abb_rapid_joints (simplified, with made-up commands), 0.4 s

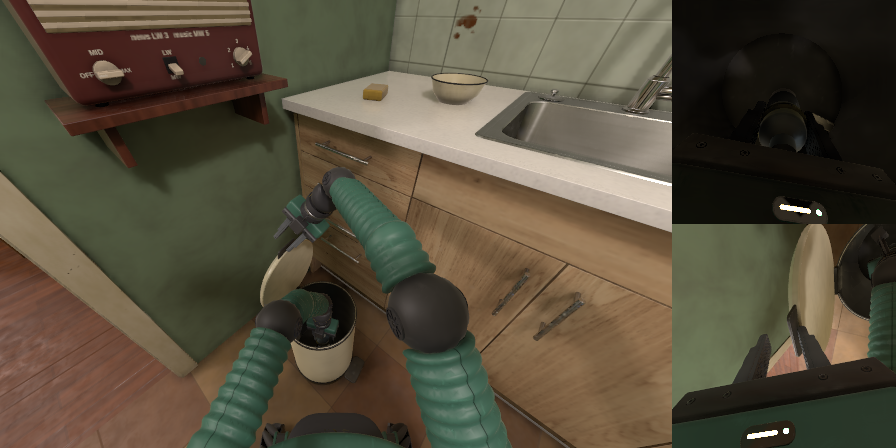R joints -23 40 -4 56 36 66 39, 603 143 628, 14 58 -80, -44 -69 -58, 40. L joints -14 83 5 64 -10 33 5, 549 48 121, 0 0 -100, -30 -95 0, 52. Torso joints 123. Base. Head 0 41. Camera 118 0 1118, 75 0 -66, 0 -100 0
T_ROB_R: MoveAbsJ [-22.5,39.9,-4.0,56.5,36.1,65.7,38.7], v10, fine, tool0;
T_ROB_R: g_MoveTo 40.0;
T_ROB_L: MoveAbsJ [-13.8,83.2,5.3,64.3,-9.6,32.7,5.2], v10, fine, tool0;
T_ROB_L: g_MoveTo 52.0;
Set_torso [123.4];
Set_base [0.0,0.0,0.0];
Set_head [-0.1,41.2];

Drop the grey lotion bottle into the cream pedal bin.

T_ROB_R: MoveAbsJ [-22.5,39.9,-4.0,56.5,36.1,65.6,38.7], v10, fine, tool0;
T_ROB_L: MoveAbsJ [-13.8,83.3,5.4,63.9,-9.6,33.0,5.1], v10, fine, tool0;
T_ROB_L: g_MoveTo 78.0;
Set_head [0.0,41.2];
